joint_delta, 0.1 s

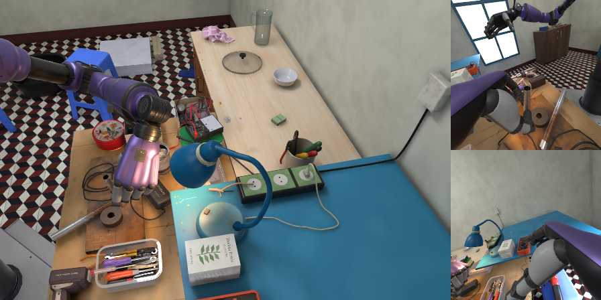R joints 54 37 -48 102 -92 46 -146, 753 -19 377, -28 78 -56, 91 40 11, 168, tips 26 -19 216, 37 182 218, 7 183 219, -22 184 213, -49 181 180. L joints -8 47 13 119 93 -87 -29, 430 432 149, -31 -27 -91, -57 82 -5, 4, tips 29 -61 195, 31 -103 197, 11 -79 109, -18 -76 98, -39 -73 89. Torso joints 414. Camera 1103 37 1142, -35 58 -74, 85 53 2

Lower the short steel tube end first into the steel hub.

R501501498501499504500500t500500500 L475484518491514511549496t501491497i501508496m500500500r500499500l501500500
